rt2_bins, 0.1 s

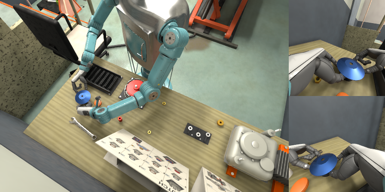R 555 -39 35, 26 74 -62, 94 -33 0, 16, tips 15 25 124, 16 69 125, 6 44 72. L 585 42 36, -26 -74 -62, -94 34 0, 17, tips 15 -25 124, 15 -69 125, 6 -44 75. Base. Camera 559 601 977, -28 -35 -90, -77 64 -1

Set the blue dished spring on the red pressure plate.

0 128 128 128 128 128 128 211 128 128 128 128 128 128 128 128 128 128 128 128 128 128 128 212 128 128 128 128 128 128 128 128 128 128 128 128
